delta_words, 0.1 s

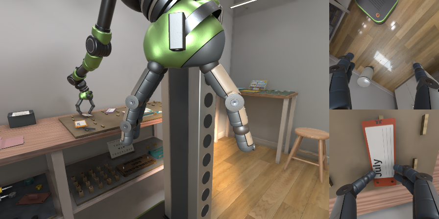R -563 260 1134, -13 98 -12, -75 -18 -64, 39, tips 0 -28 146, 12 29 147, -12 29 147. L 22 81 203, 0 100 0, 97 0 -24, 126, tips 0 75 145, 12 -74 147, -12 -74 147. Base. Camera 295, -1 22 98, 100 3 0

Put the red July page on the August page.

R up 4 tipaway 0 close 15t500513496i500491498m500491498 L right 0 B500500500
